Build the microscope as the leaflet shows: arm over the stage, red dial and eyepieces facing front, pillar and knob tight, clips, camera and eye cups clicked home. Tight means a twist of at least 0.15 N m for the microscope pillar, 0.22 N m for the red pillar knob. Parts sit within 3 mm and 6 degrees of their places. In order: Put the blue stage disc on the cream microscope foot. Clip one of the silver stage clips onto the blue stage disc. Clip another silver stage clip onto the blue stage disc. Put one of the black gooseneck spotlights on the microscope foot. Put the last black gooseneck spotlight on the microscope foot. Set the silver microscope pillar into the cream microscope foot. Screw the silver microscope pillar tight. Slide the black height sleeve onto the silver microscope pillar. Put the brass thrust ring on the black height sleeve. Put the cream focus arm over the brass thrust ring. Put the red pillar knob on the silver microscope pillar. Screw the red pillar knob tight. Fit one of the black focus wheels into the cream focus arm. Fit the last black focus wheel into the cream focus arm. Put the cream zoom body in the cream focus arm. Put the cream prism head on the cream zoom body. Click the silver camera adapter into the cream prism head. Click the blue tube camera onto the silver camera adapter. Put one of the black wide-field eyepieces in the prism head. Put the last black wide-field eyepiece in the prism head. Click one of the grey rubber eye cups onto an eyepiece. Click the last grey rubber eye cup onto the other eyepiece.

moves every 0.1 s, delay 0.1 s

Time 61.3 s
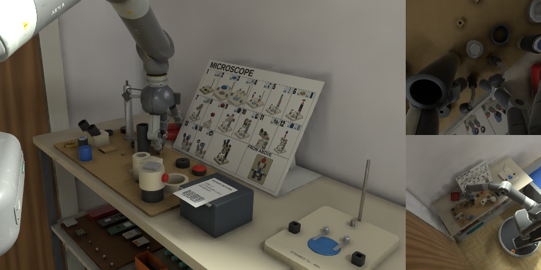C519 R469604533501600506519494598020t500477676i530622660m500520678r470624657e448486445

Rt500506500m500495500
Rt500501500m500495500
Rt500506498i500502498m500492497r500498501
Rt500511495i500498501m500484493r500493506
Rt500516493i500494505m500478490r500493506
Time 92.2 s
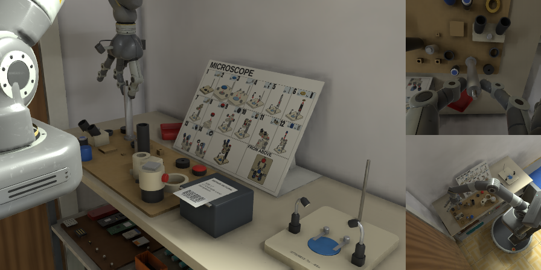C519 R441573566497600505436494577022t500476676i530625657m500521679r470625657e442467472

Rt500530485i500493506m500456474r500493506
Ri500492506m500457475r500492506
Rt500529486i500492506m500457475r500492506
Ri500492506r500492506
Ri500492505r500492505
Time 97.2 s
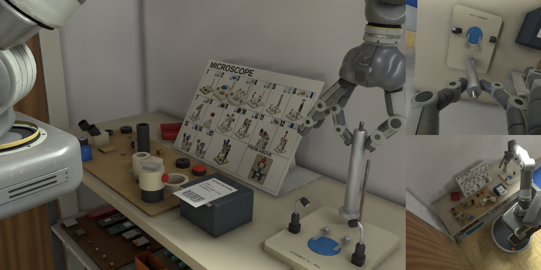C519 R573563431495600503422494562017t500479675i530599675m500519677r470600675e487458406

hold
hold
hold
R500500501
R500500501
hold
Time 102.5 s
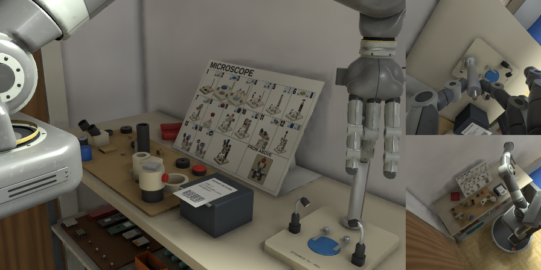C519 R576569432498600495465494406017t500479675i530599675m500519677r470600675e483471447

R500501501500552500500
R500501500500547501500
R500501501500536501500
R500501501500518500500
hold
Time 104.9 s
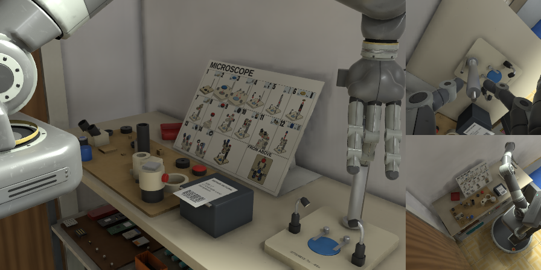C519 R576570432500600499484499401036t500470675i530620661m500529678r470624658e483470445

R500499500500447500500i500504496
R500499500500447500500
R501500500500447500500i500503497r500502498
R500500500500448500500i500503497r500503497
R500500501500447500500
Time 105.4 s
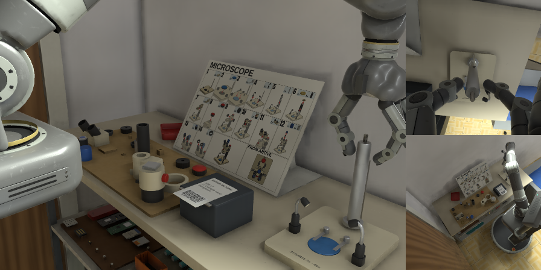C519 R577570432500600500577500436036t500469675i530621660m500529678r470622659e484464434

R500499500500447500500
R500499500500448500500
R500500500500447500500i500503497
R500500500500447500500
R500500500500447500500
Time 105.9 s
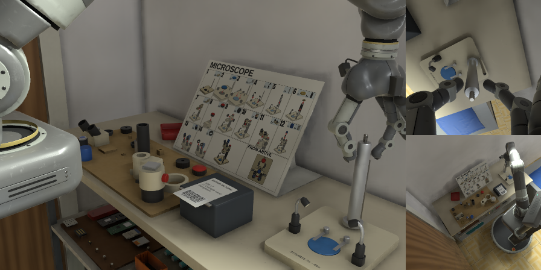C519 R577569432500600500594500533036t500469675i530620661m500529678r470622659e486461425

R499500501500447500500i500503497
R499500501500447500500
R500500500500447500500i500503497
R500500499499447500500i500503497
R499500500499448500500i500506494
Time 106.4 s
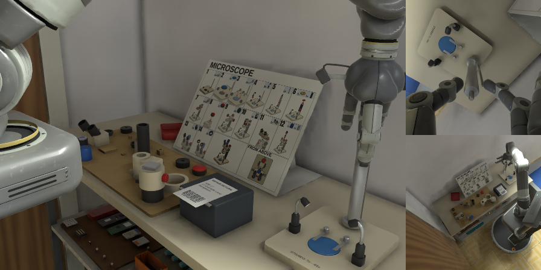C519 R576569432500600500520500598036t500469675i530618663m500529678r470622659e487460416

R499500500500448500500
R499500500500448500500
R500500499500452501500
R500500500500460501500
R500500500500478500500
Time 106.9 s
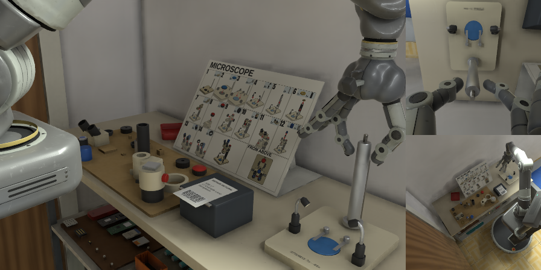C519 R576569432500600500430500572036t500469675i530619662m500529678r470622659e489460409

R499500500500494500500
hold
R500500500
hold
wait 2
R500500499
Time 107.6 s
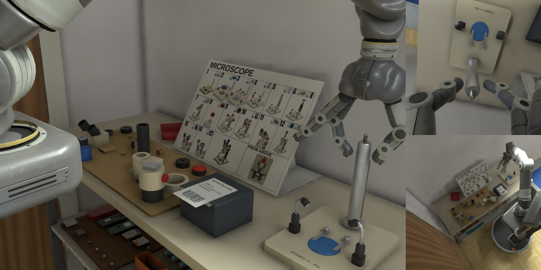C519 R576569432500600500422500563036t500469675i530619662m500529678r470622659e489460407

hold
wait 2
Rt500504500m500496500r500502498
R500500500500501500500
R500500500500502500500m500496500
Rt500504500m500496500r500503497
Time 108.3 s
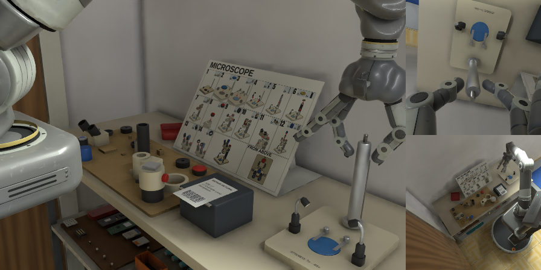C519 R576569432500600500423500563031t500472675i530619662m500526678r470621660e489460407

R500499500500502500500m500496500
R500499500500503500500t500503500m500496500
R500500500500505500500t500504500m500496500
R500500501500509500500m500496500
R500500501500521500500t500509497i500504496m500484494r500502498e498499509
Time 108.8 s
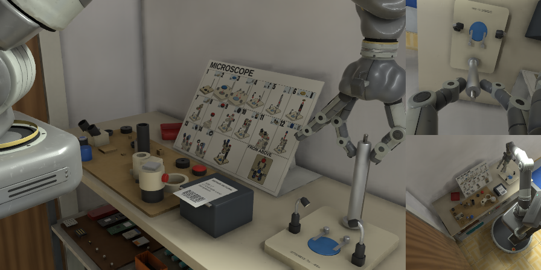C519 R576569432500600500426500568023t500476675i530619662m500522678r470621661e489460407

R500500501500533500500t500519492i500501499m500468485r500499501
R500500500500543500500t500529486i500497502m500457474r500495504
R500500500500550499500i500495504m500459476r500493505
R501499500500553499500t500529486i500495504m500458475r500492506
R501499500500553500500i500497502r500492505
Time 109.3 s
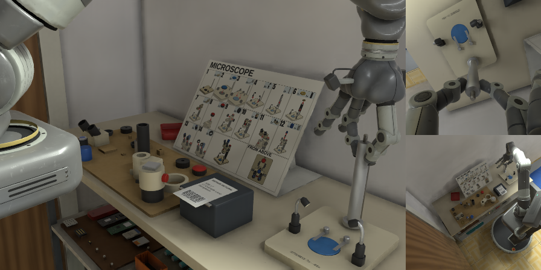C519 R576570432500600500485500599018t500478675i530612667m500519677r470615665e488460413

R501499500500553500500i500498501r500492505
R501499500500553500500
R501499500500553500500i500497502r500493504
R501499500500553500500i500495503m500458476r500493504
R501499500500553500500
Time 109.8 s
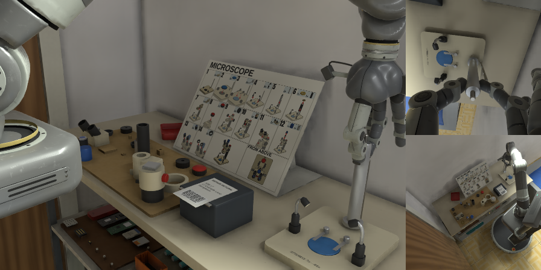C519 R576570432500600500577500563017t500478675i530609670m500518677r470605672e487461421

R501499500500553500500
R501499500500553500500i500497502r500497501
R501499500499553500500
R501499500499553500500
R501499500500553500500i500500499r500497501
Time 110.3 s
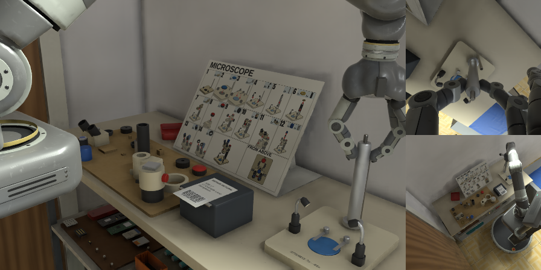C519 R576570432500600500594500466017t500478675i530603673m500518677r470598675e485463430

R500499500500553500500e497508520
R501499500500553500500i500500499
R501500500500553500500i500495502
R500499500500553500500i500493503
R500499500500553500500
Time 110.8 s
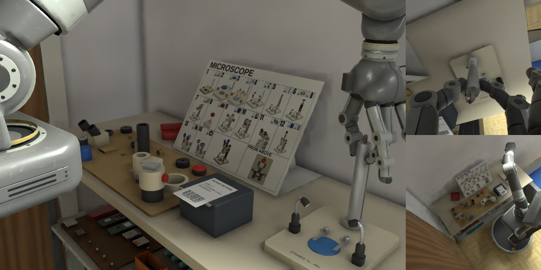C519 R576570431500600500520500402017t500478675i530601673m500518677r470595676e484467440

R500500500500553500500
R500500500500553500500
R500499500500552500500
R500499500500547500500
R500500500500539500500
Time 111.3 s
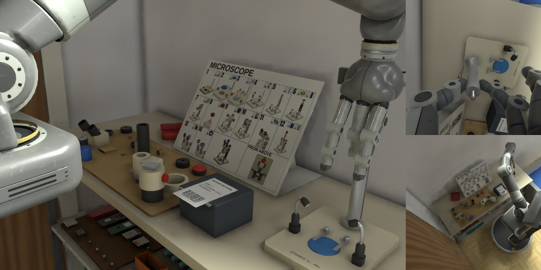C519 R576570432500600500426500432017t500478675i530595676m500519677r470595676e482474450

R500499500500523500500
hold
hold
Rt500522491m500467484
R500499499500499500500t500508498m500488496
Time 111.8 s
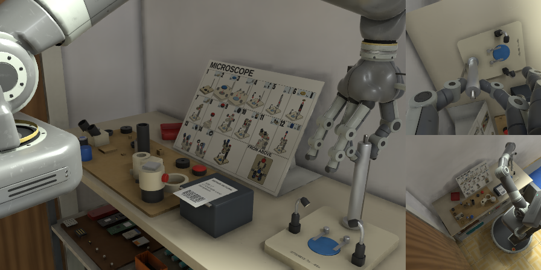C519 R576570432500600500407500464017t500478675i530595676m500519677r470595676e482477454

R500499499500498500500t500499500m500501500
R500500500500497500500t500498500m500502500
R500500500500495500500t500497499m500502499
R500500499500491500500t500496500m500503500
R500500499500480500500t500493500i500514493m500507500r500514492
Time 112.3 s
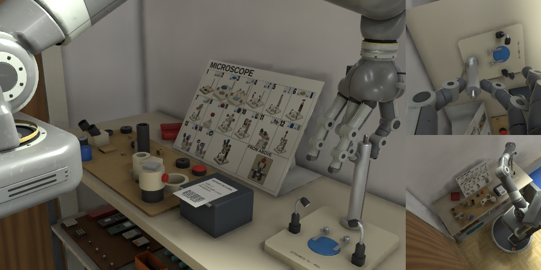C519 R576570432500600500409500458024t500475675i530595676m500522677r470595676e482477453

R500500499500467500500t500496501i500517491r500517491
R500500500500456500500t500497501i500516490r500517490
R500500500500449500500i500516489r500515490
R501499500500447500500i500513490r500513490
R501499500500447500500r500510492
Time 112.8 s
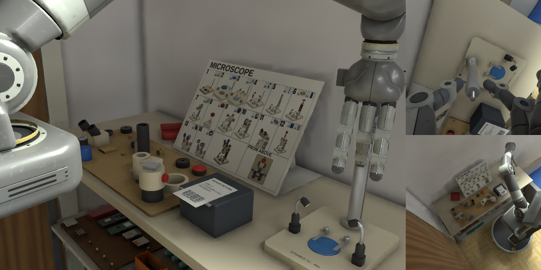C519 R576570431500600500464500407036t500470676i530618662m500529678r470617663e483471446

R500500500501446500500i500503497
R500500500501447500500i500505496
R500499500500447500500e502493485
R501499501500447500500i500504496r500501499
R500500501500447500500i500501499
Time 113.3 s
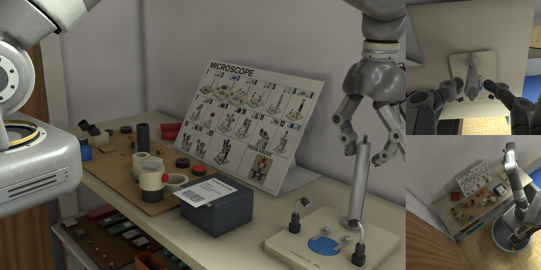C519 R576570432500600500563500422036t500469676i530624657m500529678r470624658e484465436

R500500499500447500500
R500500500500447500500
R500500501500447500500
R500499501500446500500
R500499500500447500500
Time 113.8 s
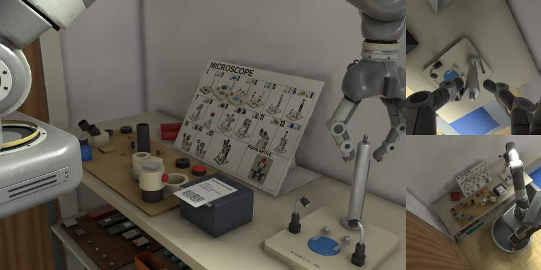C519 R577570432500600500599500514036t500469676i530625657m500529678r470625657e486462427

R500500500500447500500
R500500500500447501500
R499500500500447500500
R499500500500447500500
R499499500500447500500
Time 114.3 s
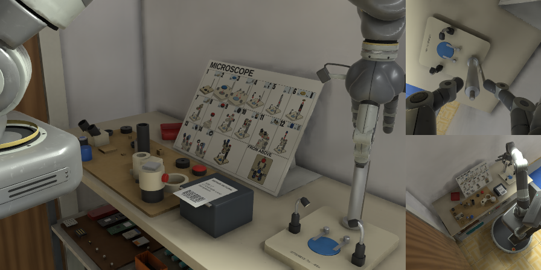C519 R576570432500600500538500592036t500469676i530625657m500529678r470625657e487460418

R500500500500447500500
R500500500500446500500
R499500500500447500500
R499500500500453500500
R500500499500461500500
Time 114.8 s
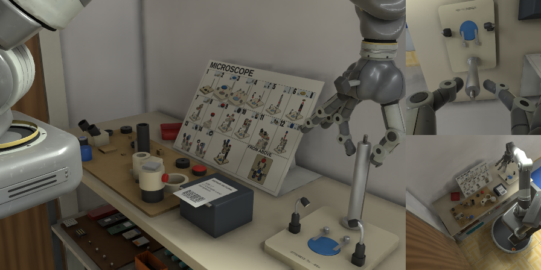C519 R576569432500600500441500580036t500469676i530625657m500529678r470625657e489460410

R500501500500477500500
hold
hold
hold
Rt500505500m500496500
R500499500500502500500
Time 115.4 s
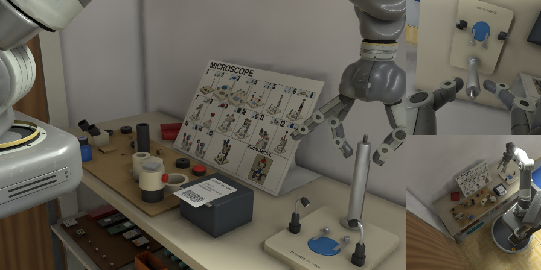C519 R576570432500600500420500560036t500469676i530625657m500529678r470625657e489460407

Rt500505500m500496500
R500500500500502500500t500505500m500496500
R500500500500502500500t500505500m500496500
R500500500500502500500t500505500m500496500
R499500500500505500500t500499500m500496500
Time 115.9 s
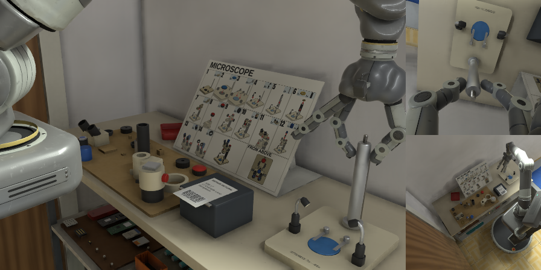C519 R576570432500600500422500563024t500476676i530625657m500523678r470625657e489460407

R499500500500510500500t500505498i500499501m500493498r500499501
R500500501500521500500t500517493i500495504m500476490r500494505
R500500501500533500500t500528487i500493506m500462480r500493506
R500500500500543500500t500531485i500493506m500458476r500492506
R500499501500550500500t500531485i500492506r500492506
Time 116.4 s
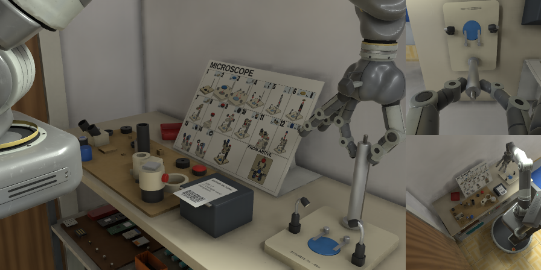C519 R576570432500600500447500585018t500478675i530621660m500519677r470620660e489460409

R501499501500553500500i500492506r500492506
R501499501500553500500i500492506r500492505
R501499501500553500500i500492505r500492505
R501499501500553500500i500492505r500492505e497501518
R501499501500553500500i500494504r500492505
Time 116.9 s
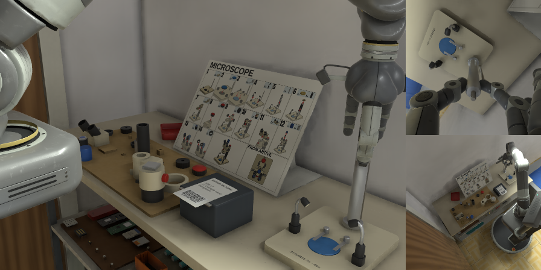C519 R576570432500600500543500590017t500479675i530609669m500519677r470608669e488460417

R501499501500554500500i500493504r500492505
R501499500500554500500i500495502r500492504
R501499500500553500500i500498501
R501499500499553500500i500498501
R502499500499553500500i500496502r500498501
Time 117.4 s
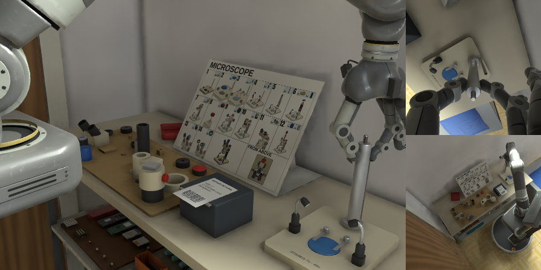C519 R576570432499600501600500508017t500479675i530600674m500519677r470597675e486462426

R501499500500553499500i500497501
R501499499500553499500
R501499499500553500500i500498501r500499500
R501499499500553500500
R501499499500554500500
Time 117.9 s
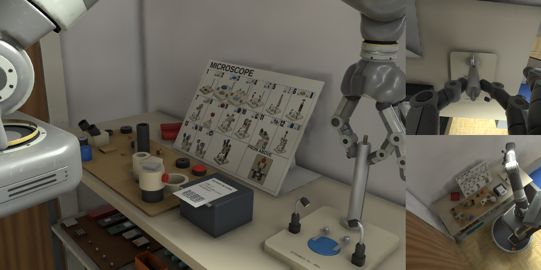C519 R576570432500600500558500419017t500479675i530597675m500519677r470595676e484464435

R501499499500554500500
R501499499500553500500e498514521
R500499499500553500500
R500500499500553500500
R500500499500552500500
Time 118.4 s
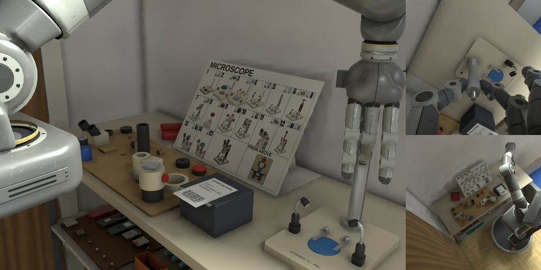C519 R576570432500600500460500408017t500479675i530596676m500519677r470594676e483471446

R500499499500548500500
R500499499500540500500
R500499500500523500500
hold
hold
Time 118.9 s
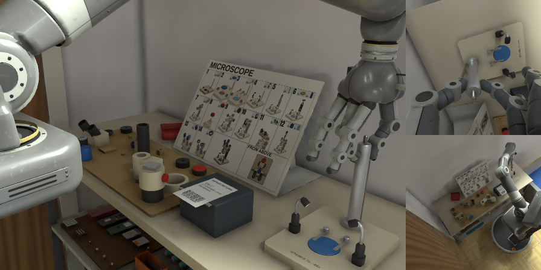C519 R576570432500600500407500464017t500479675i530596676m500519677r470594676e483478454

R499499499t500523490m500467484
R499499499500499500500t500508497m500488496
R500499499500498500500t500499500m500501500
R500500499500497500500t500498500m500502500
R500500500500495500500t500497500m500503500
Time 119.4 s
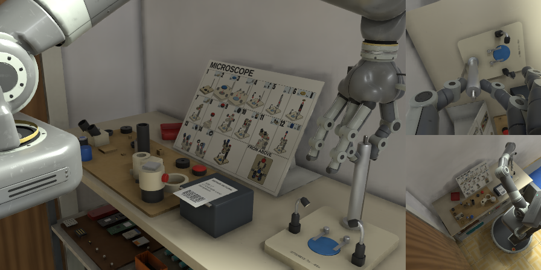C519 R576570432500600500407500462021t500477676i530596676m500521678r470594676e483478453

R499500500500491500500t500497500m500503500
R499500500500479500500t500493500i500514492m500506500r500514493
R500500499500467500500t500495500i500517490r500517491
R501499499500457500500t500496500i500516490r500521488
R500500500500450500500i500516489r500517488
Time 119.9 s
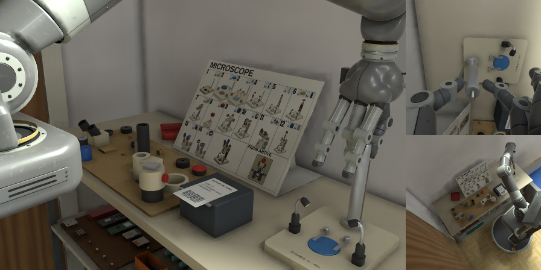C519 R576570431500600500430500429034t500471676i530608669m500527678r470608669e483474450

R500500500500447500500i500513490r500512490
R501499500500446500500i500509492
R501499500501446500500
R500500500501446500500i500503497r500508492
R500499500500447500500i500503497
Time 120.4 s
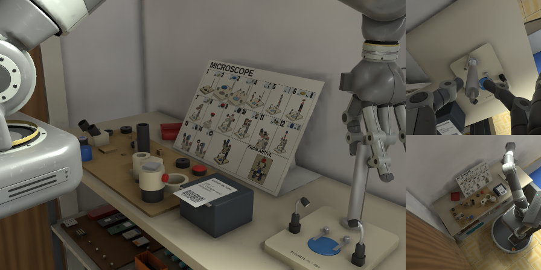C519 R576570431500600500526500403035t500470676i530619662m500528678r470618663e484467440

R500499501500447500500i500503497
R500500501500447500500i500503497r500505496
R501500500500447500500i500503497r500505496
R500500500500447500500
R500500501500447500500i500505496
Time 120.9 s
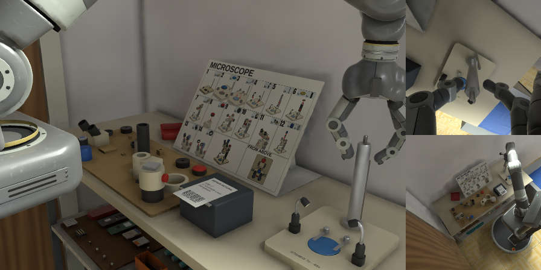C519 R577570432500600500596500473035t500470676i530616664m500528678r470624658e485463430

R500499501500446500500
R500499501500446500500i500505496
R499500500500447500500i500505496
R499500500500447501500i500504496
R500500500500447501500
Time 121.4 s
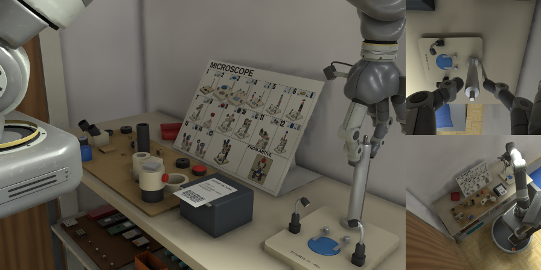C519 R576570432500600500572500570035t500470676i530621660m500528678r470624658e487460421

R500500500500447500500i500504496
R500500500500447500500
R499499500500447500500
R499500500500447500500
R500500500500448500500
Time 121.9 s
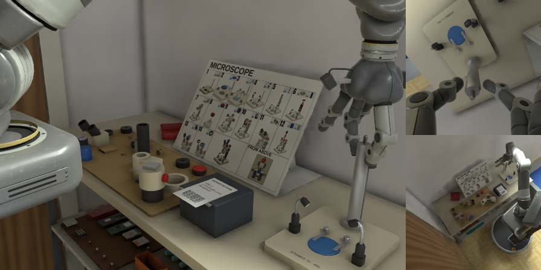C519 R576570432500600500476500597035t500470676i530621660m500528678r470624658e488460412

R500500499500452500500
R500500499500460500500i500505496
R499500500500477500500
Ri500503497
hold
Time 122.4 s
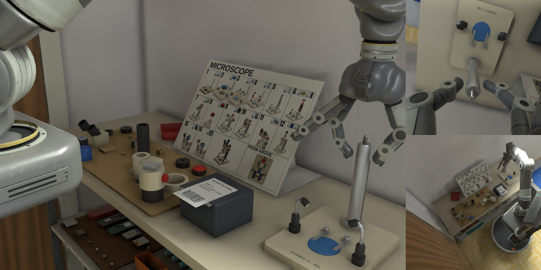C519 R576570432500600500420500560035t500470676i530625657m500528678r470624658e490460406

hold
Rt500504500m500497500r500501499
R500500500500502500500t500505500m500496500
hold
R500500500500502500500t500505500m500496500
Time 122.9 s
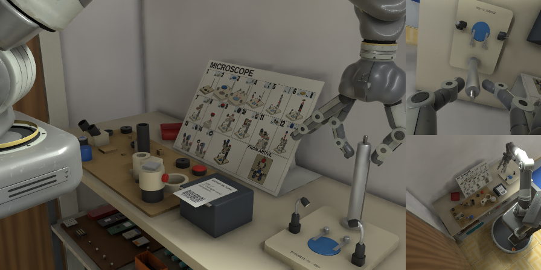C519 R576570432500600500421500561030t500473676i530625656m500526678r470623659e490460407

Rt500505500m500496500
R500500500500502500500t500505500m500496500
R500500500500505500500t500499500m500496500
R500500500500510500500t500501500m500500501
R500500500500521500500t500512496i500496503m500484494r500499500e498499509
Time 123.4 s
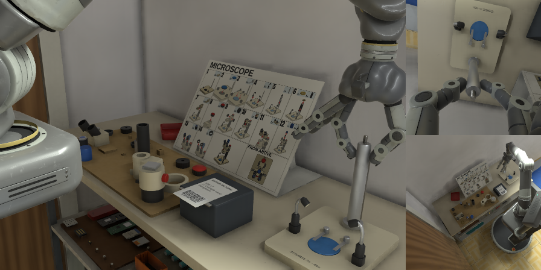C519 R576570432500600500426500567023t500476676i530625656m500521678r470623659e490460407

R500500500500533500500t500524490i500493506m500468484r500496503
R500500501500543500500t500531485i500493506m500457475r500493506
R500499501500550500500i500492506r500494505
R500499501500553500500i500492506m500458476r500495504
R501499501500554500500i500492506r500495503
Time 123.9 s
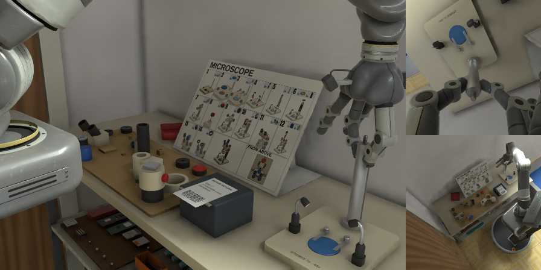C519 R576570432500600500493500600018t500479675i530616664m500519677r470614666e488460413

R501499501500553500500i500492505m500458476r500496503
R501499501500553500500i500492505r500498501
R501499501500553499500i500492505
R501499500500553499500i500492505
R501499500500553500500i500492504r500503498
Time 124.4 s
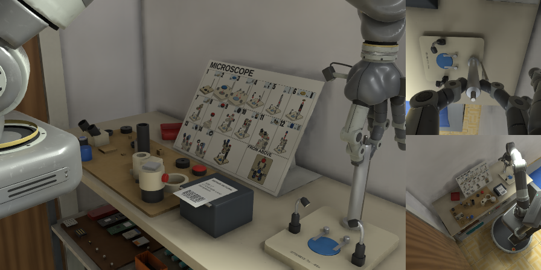C519 R576570432500600500582500557017t500478675i530604672m500519677r470604673e487461421

R502499500500553500500
R502499500500554500500i500496502
R501499500500554500500i500497501
R501499500500553500500
R501499499500553500500
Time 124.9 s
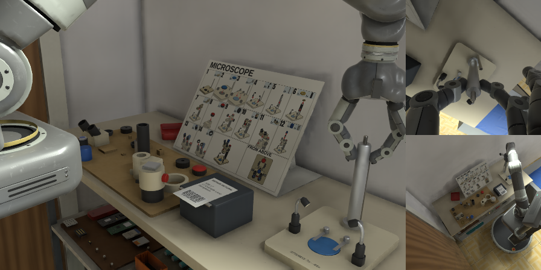C519 R576570432500600500591501458017t500478675i530596676m500519677r470605672e486463429

R501499499499553500500
R501499499499554500500
R501499499500553500500e497510521
R500499499500553500500
R500499499499554500500
